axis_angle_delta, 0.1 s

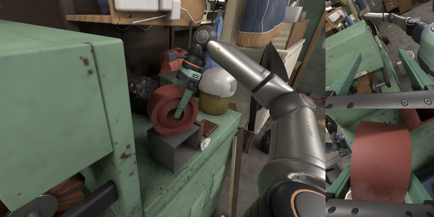R 404 -440 216, 21 33 -92, 85 -52 1, 80. L 295 114 451, -8 -96 -27, -94 16 -29, 80. Camera 102 -66 490, 59 -63 -50, -73 -68 0

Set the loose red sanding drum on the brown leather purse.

right position: 0.0 -0.1 0.0; rotation: -0.62 -0.74 -0.26 0.4
left position: 0.0 0.0 0.0
